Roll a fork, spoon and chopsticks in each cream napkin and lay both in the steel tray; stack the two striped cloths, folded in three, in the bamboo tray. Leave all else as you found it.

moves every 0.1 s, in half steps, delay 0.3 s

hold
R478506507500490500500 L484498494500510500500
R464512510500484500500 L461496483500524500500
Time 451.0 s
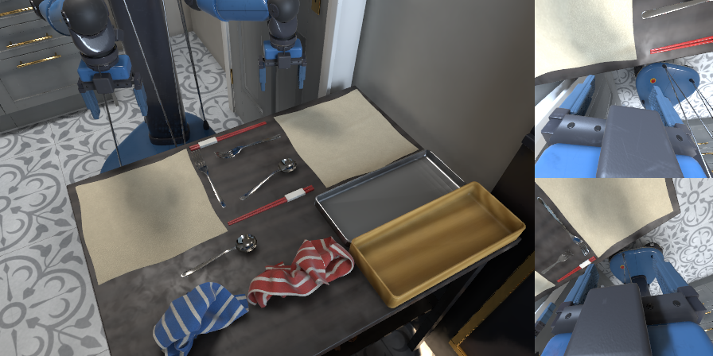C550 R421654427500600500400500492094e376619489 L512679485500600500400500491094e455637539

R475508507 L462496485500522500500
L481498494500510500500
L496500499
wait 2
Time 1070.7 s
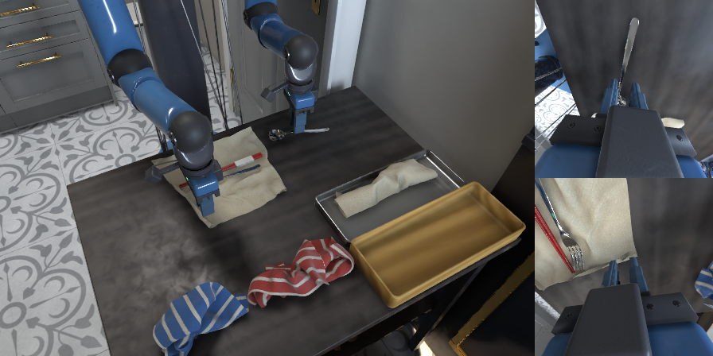C550 R467690388500600500545500411021e423642454 L522693458501600500529500404023e498651532

L496520503
L496518503
L498510504
L499504502
hold
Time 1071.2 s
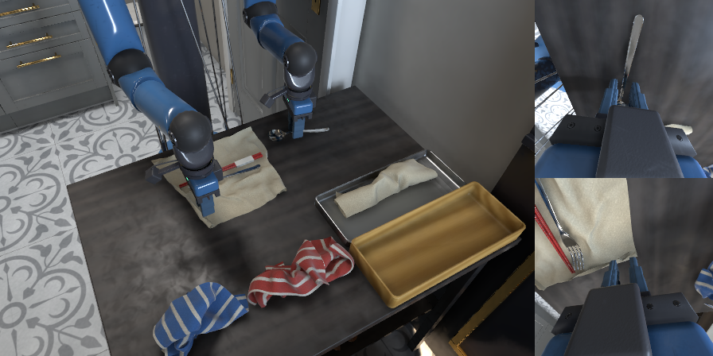C550 R467690388500600500545500411021e423642454 L521698459500600501527501404023e498651534

hold
L500498500499502502493
hold
L500500500500500500500
L500500500500500500493
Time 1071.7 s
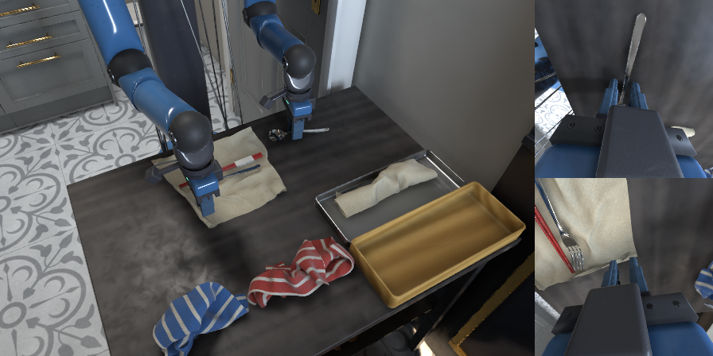C550 R467690388500600500545500411021e423642454 L521699459500600501527501404023e497651534

L500500500500500500493
L500500500500500500495
L500500500500500500497
hold
hold
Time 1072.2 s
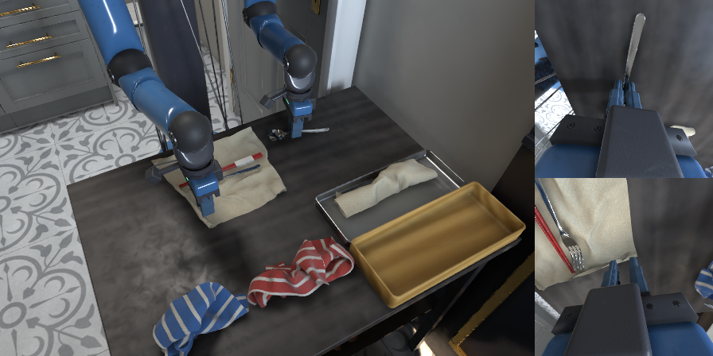C550 R467690388500600500545500411021e423642454 L521699459499600500527500404006e497651534

L500500500500500500497
hold
hold
L498486499
L496474495499498497500
L493472492
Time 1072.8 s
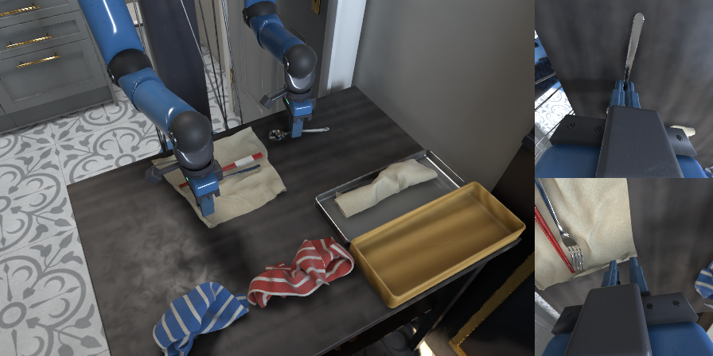C550 R467690388500600500545500411021e423642454 L521699459499600500527500404005e497651534

L486476488500498500500
R496498498 L475480478500496500500
R493498496 L464486468500494500500
R488498494 L455494461500494500500
R481498488 L450496457500494500500
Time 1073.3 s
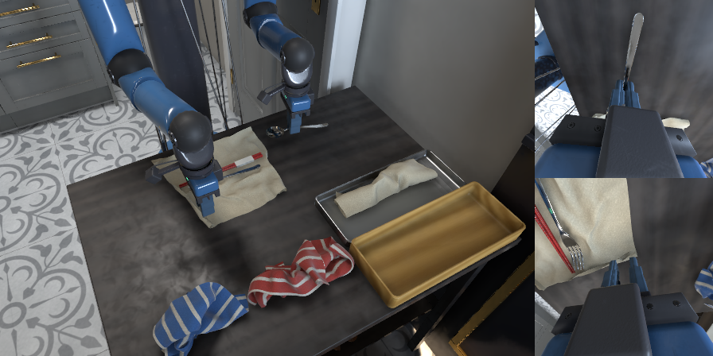C550 R467690388500600500545500411021e423642454 L519694457500600500528500404005e498651533

R476498486 L448496456499494502500
R472496484 L450496457499494502500
R472496484 L450496457500492500500
R473496482 L449496458500492500500
R475496483 L450496457499494502500
